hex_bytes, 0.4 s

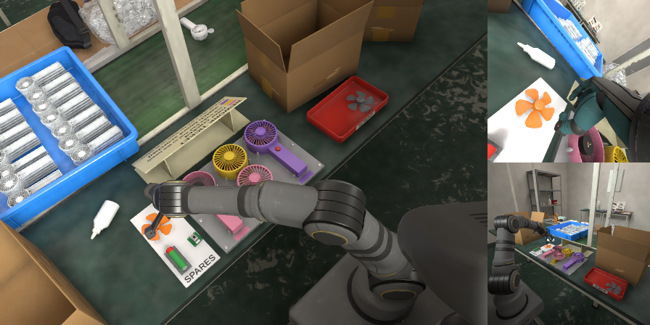R -288 863 466, -4 100 5, -67 -7 74, 16, tips 14 19 91, 14 60 91, 5 36 62. Base. Camera 922, -8 83 56, 100 10 0

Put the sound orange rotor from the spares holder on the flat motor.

8658028627FE7F6856CCB800800800800800800800800800800800800
